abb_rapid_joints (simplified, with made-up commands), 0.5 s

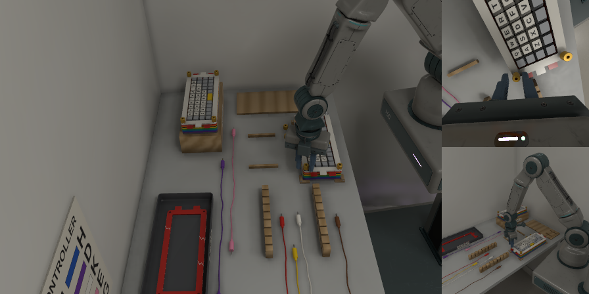R joints -13 34 -5 126 6 21 -59, 454 58 60, 0 -1 -100, -88 48 0, 26. Torso joints 552. Base. Camera 739 930 980, -4 -73 -68, -99 12 -7
MoveAbsJ [-12.5,33.7,-4.7,126.2,6.4,20.5,-59.0], v10, fine, tool0;
g_MoveTo 25.5;
Set_torso [552.4];
Set_base [0.0,0.0,0.0];

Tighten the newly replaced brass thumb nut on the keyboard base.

MoveAbsJ [-0.6,33.9,9.2,126.2,-15.3,21.1,-99.4], v150, fine, tool0;
